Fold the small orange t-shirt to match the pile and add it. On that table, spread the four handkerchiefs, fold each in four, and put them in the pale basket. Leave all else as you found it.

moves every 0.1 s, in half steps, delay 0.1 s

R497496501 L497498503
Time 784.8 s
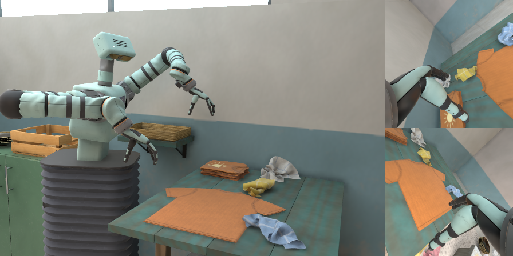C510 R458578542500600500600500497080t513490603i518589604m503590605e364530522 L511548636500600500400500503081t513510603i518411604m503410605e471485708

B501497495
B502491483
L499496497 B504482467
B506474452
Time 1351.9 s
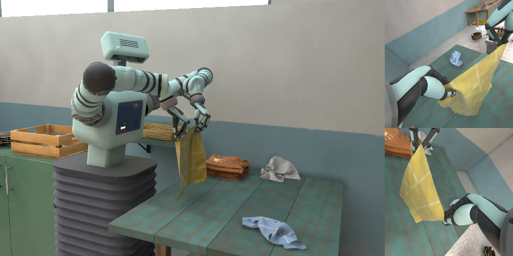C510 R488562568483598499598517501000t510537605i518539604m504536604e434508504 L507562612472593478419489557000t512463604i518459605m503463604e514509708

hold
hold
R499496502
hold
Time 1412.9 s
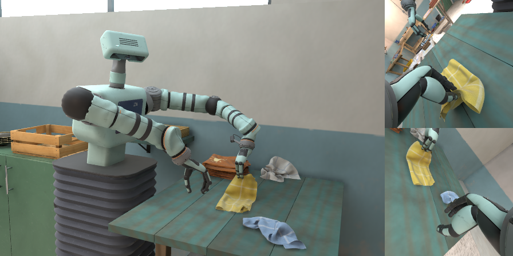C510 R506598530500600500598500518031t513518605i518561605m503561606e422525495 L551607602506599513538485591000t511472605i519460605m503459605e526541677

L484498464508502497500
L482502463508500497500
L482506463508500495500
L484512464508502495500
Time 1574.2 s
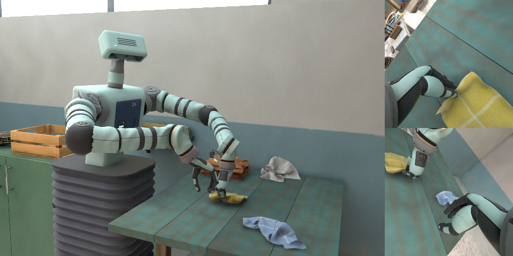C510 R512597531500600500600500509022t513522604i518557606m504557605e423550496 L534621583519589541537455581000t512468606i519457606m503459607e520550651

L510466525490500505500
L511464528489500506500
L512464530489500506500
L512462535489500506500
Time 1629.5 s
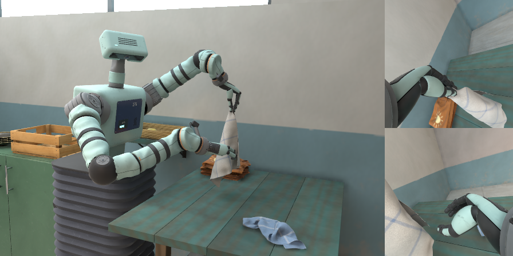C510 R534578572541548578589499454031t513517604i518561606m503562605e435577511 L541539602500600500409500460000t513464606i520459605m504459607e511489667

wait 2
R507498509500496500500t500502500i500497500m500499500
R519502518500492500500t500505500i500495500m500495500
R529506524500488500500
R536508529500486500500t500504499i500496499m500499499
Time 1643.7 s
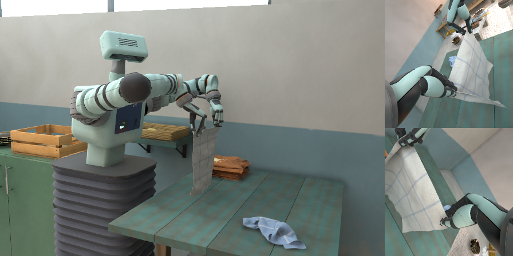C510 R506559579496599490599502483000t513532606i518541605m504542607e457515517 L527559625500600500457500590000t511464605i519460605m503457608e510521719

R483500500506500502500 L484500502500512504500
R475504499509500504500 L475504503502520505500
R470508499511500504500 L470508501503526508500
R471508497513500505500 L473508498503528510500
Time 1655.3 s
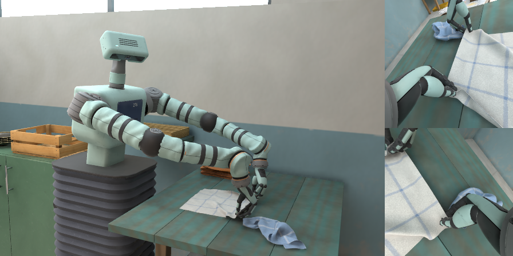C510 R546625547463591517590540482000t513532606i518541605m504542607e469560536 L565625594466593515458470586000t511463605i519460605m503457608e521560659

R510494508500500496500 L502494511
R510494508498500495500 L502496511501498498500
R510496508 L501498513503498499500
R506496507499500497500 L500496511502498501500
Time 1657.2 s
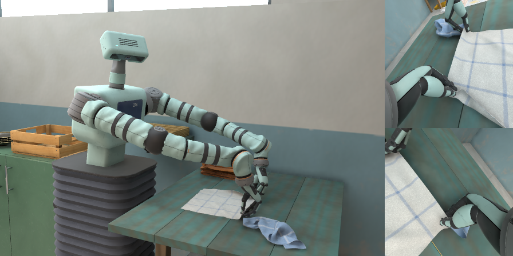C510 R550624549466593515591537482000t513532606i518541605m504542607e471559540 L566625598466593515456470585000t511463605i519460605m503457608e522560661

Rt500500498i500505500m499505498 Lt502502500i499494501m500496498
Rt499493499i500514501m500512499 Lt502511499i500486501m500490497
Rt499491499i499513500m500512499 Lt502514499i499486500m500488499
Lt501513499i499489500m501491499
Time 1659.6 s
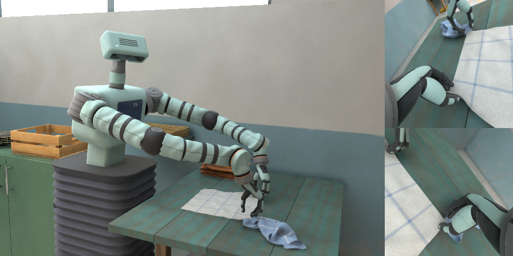C510 R553622548478597509595523480020t513523604i517556605m503555605e468559534 L570622599478597510450480584020t513477605i517445606m503445605e523558670

R496474499493502484500 L500476506494494483500
R496470500493502484500 L498470506493492484500
R495468502493504484500 L496470505492494486500
R495468502494504487500 L494470504494494487500
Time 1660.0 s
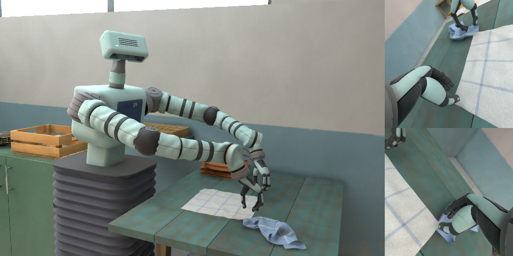C510 R553616547490599504597510477020t513523604i517556605m503555605e465557527 L571617600490599504444491583020t513477605i517445606m503445605e524554678

R492470503495504490500 L493470506495492490500
R487472506497504492500 L493472508497488492500
R475476510498504495500 L485474511498486495500
R464478514498506495500 L477474515498486495500
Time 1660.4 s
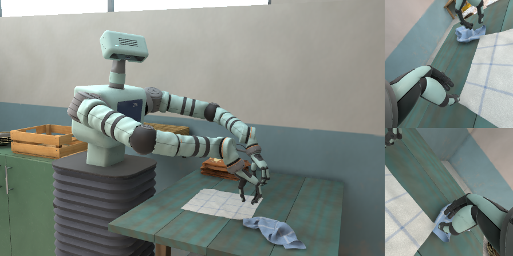C510 R551611549497600501596503473020t513523604i517556605m503555605e462555522 L570612602497600501437497577020t513477605i517445606m503445605e525550684

R453478520497506497500 L471476519500488496500
R446478524499506497500 L468478522499488497500
R453484522e486490482 L469482518499490497500
R464490516500502500500 L478486513499492497500
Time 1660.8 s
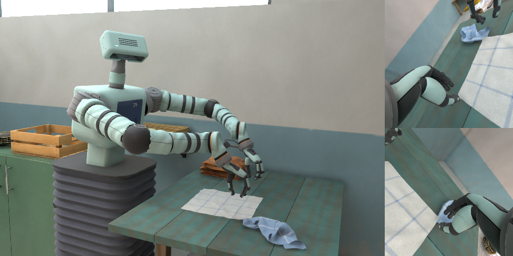C510 R541607553500600500595500469020t513523604i517556605m503555605e458553517 L564607606500600500430500571020t513477605i517445606m503445605e524547692

R480494507 L488492508
hold
hold
hold
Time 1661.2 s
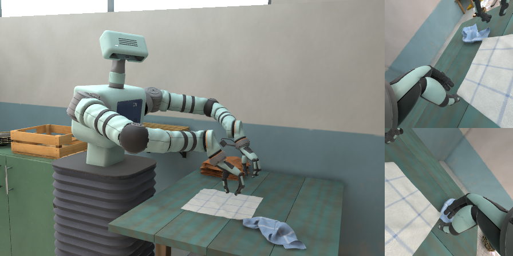C510 R539607554500600500595500469020t513523604i517556605m503555605e457553516 L562607607501600499429501570020t513477605i517445606m503445605e524547693

hold
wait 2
R499498502
hold
hold
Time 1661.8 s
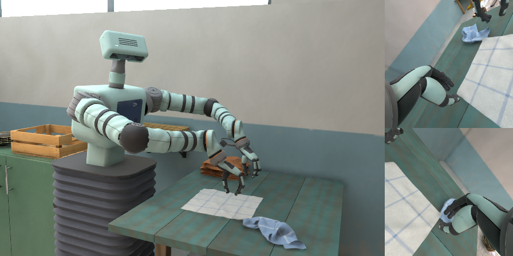C510 R539607554500600500595500469020t513523604i517556605m503555605e457553516 L562607607501600499429501570020t513477605i517445606m503445605e524547693

hold
R487502506500502500500t500494500i500505500m500505500 L483504504500494500500t500505500i500495500m500495500
R476510512t500490500i500510500m500510500 L469512507502488501500t500510500i500490500m500490500
R466520517500502500500 L457518511500484500500
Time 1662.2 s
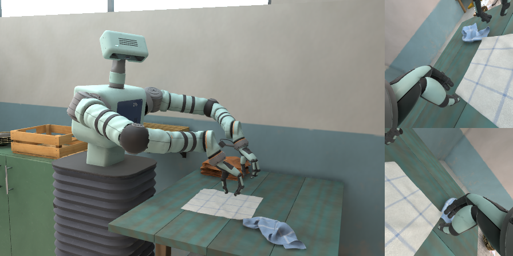C510 R536608556500600500595500468029t513519605i518561606m503560605e456554516 L559608608500600500426500567029t513481605i518440606m503440605e523548694

R458524520500504500500i500505500 L447524514500480500500
R458526520500506500500 L447526516500476500500e496516505
R463526518 L452526513500476500500
R470524516500504500500 L461526511502476501500
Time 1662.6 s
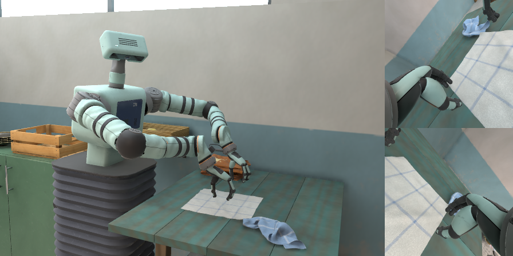C510 R528615560500600500594500465039t513514604i518565606m503565605e454558515 L548615611501600500415501553040t513487605i518435606m503435605e522551696

R476524512500504500500 L471522508502478501500
R486522508500504500500 L481522504500482500500
R492522503 L491520501500486500500
R496520500 L495520502
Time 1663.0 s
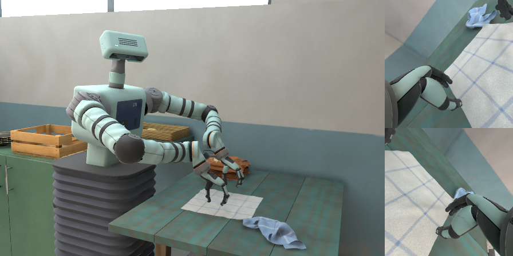C510 R525620562500600500593500462039t513513604i518565606m503565605e453562516 L544620612500600500408500540040t513487605i518435606m503435605e521556694

R497518501 L497520501
R497518501 L498518499
R498516499 L497518501
R498516499 L497516501
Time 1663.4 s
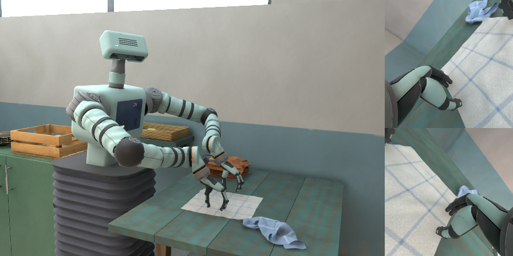C510 R525625562500600500593500462039t513513604i518565606m503565605e453565517 L544625612500600500408500540040t513487605i518435606m503435605e521559693

R497514501 L498514499
R497510501 L498510499
R498506499 L497506501
R500502500 L497502501
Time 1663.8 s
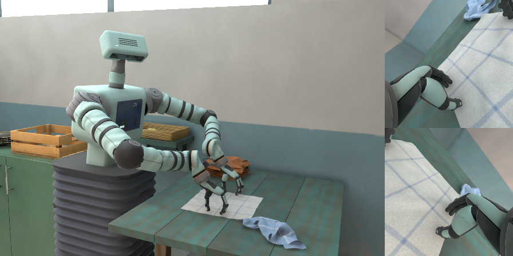C510 R525628562500600500593500462039t513513604i518565606m503565605e452567517 L544628612500600500408500540040t513487605i518435606m503435605e520561693

hold
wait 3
L500498500
L503500499
Lt500500499
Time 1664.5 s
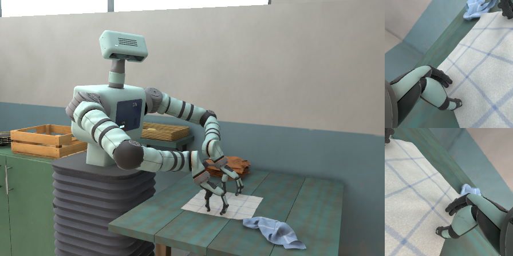C510 R525628562500600500593500462039t512513604i517565605m503565605e452567517 L544628612500600500408500540040t513487605i518435606m503435605e520561693

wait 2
Rm500501500
Rt500504500i500497500m500497500 Lt500497501i500503500m500503501
Rt500505500i500495500m500495500 Lt500495501i500505500m500504501
Rt500505500i500495500 Li500505500m500505500
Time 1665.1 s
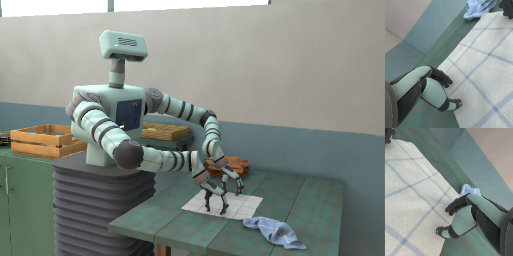C510 R525628562500600500593500462036t513515604i517564605m503564605e452567517 L545628612501600500408501540037t513486604i517437605m503436605e520561693

Rt500505500i500494500m500495500 Lt500495500i500505500m500505500
Rt500504500i500494500m500495500 L497500501t500495500i500505500m500506500
Rt500504500i500494500m500495500 Lt500494500i500506500m500505500
Rt500504500i500494500m500495500 Lt500495500i500506500m500505500
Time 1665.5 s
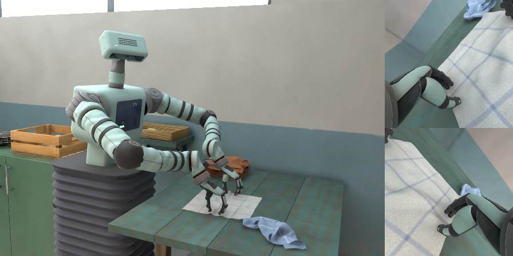C510 R525628562500600500593500462025t513520605i517558606m504557605e452567517 L545628612500600500408500540026t513481605i517443606m503443605e520561693

Rt500505500i500494500m500495500 Lt500494500i500506500m500505500
Rt500505500i500493500m500495500 Lt500494500i500506500m500505500
Rt500505500i500493500m500495500 Lt500494500i500506500m500506500
Rt500505500i500493499m500495500 Lt500493500i500506500m500506500
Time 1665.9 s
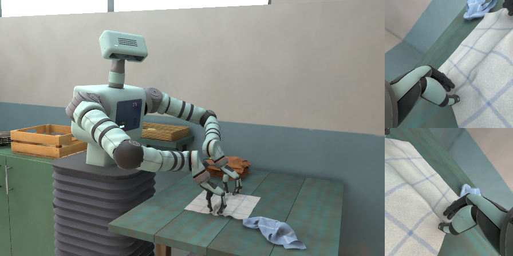C510 R525628562500600500593500462014t513524605i517551606m504551605e452567517 L545628612500600500408500540014t512476605i517450606m503448606e520561693

Rt500505500i500492499m500495500 Lt500493500i500507500m500506500
Rt500505500i500493499m500495500 Lt500493499i500507499m500506499
Rt500506500i500494499m500495500 Lt500492499i500507498m500506499
R498500499t500506500i500495499m500495500 Lt500492499m500506500
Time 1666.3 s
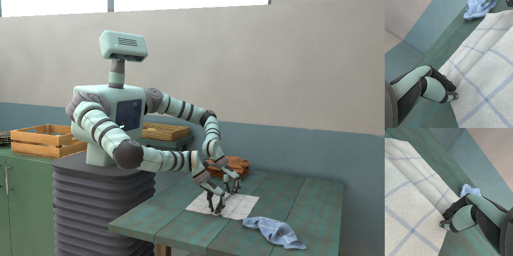C510 R525628562500600500593500462002t512529605i518543605m504545605e452567517 L545628612500600500408500540002t512471605i518457606m503455605e520561693

Rt500507500m500495500 Lt500497499i500502499
Rt500502499m500494499 Lt501494498m500502499
Rt501508497m500496498 Lt501489497i499506498m501503498
Rt501514496i499493498m500495498 Lt501485496i499508497m501504498
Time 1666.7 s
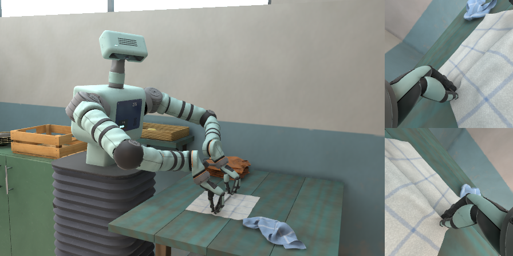C510 R525628562500600500593500462000t512530606i518542605m503542606e452567517 L545628612500600500408500540001t512471606i518457606m503458606e520561693

Rt501515496i499493497m501496498
hold
hold
hold
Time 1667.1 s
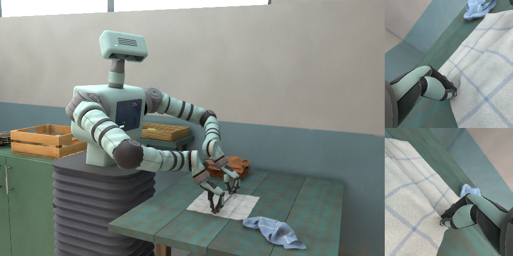C510 R525628562500600500593500462000t513532606i518542606m504542606e452567517 L545628612500600500408500540000t512465604i518460605m504459606e520561693

hold
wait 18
R498496499e504492500 L497494501
R497488501 L497488501
R497480501 L499478502
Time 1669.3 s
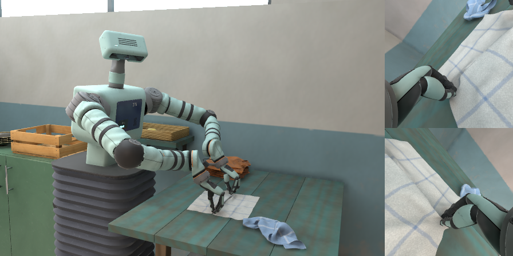C510 R525627562500600500593500462000t513532606i518543606m504541606e453565517 L545627612500600500408500540000t511464604i518460605m504459605e520561693

R495470502 L497470501
R493466502 L496468500
R496468500 L496466500
R496468500 L497466501
